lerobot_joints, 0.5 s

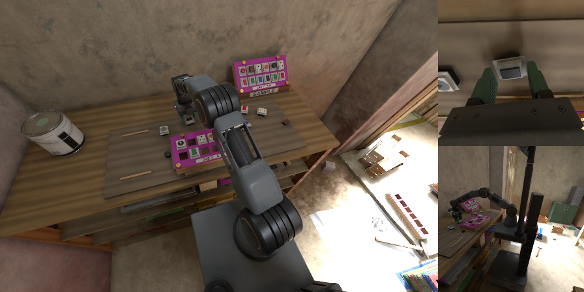R joints -11 54 65 0 62 2, 636 109 59, -1 0 -100, 15 -99 0, 51. Torso joints 510. Base. Camera 9 145 677, 55 -17 -82, -30 -96 0
{"j1.pos": -10.7, "j2.pos": 54.4, "j3.pos": 64.5, "j4.pos": 0.0, "j5.pos": 61.5, "j6.pos": 2.3, "grip.pos": 54, "t1.pos": 510.4, "forward.pos": 0.0, "left.pos": 0.0, "turn_left.pos": 0.0}

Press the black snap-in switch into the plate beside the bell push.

{"j1.pos": -10.7, "j2.pos": 55.2, "j3.pos": 64.6, "j4.pos": -0.1, "j5.pos": 60.6, "j6.pos": 2.2, "grip.pos": 11, "t1.pos": 510.4, "forward.pos": 0.0, "left.pos": 0.0, "turn_left.pos": 0.0}
